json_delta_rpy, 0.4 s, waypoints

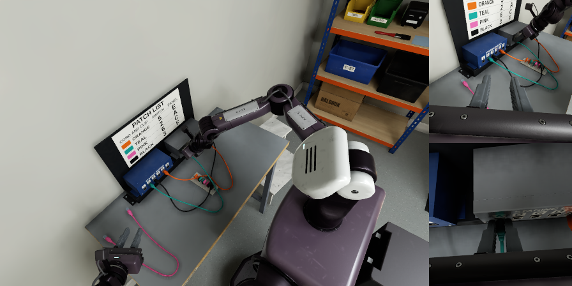R 657 -150 72, 61 -1 -80, -1 -100 0, 13. L 476 266 233, 53 -75 -39, -82 -57 -1, 30. Base. Camera 80 298 965, 43 -49 -76, -79 -60 -6

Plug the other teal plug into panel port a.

{"right": {"position": {"x": 2.4, "y": 0.5, "z": 1.2}, "rotation": {"roll": 0.4, "pitch": -1.9, "yaw": -0.1}, "grip": 0.00}, "left": {"position": {"x": 3.8, "y": 0.3, "z": -2.0}, "rotation": {"roll": 0.1, "pitch": 0.2, "yaw": 0.0}}, "base": {"forward": 0.7, "left": 0.0, "turn_left": 0.1}}
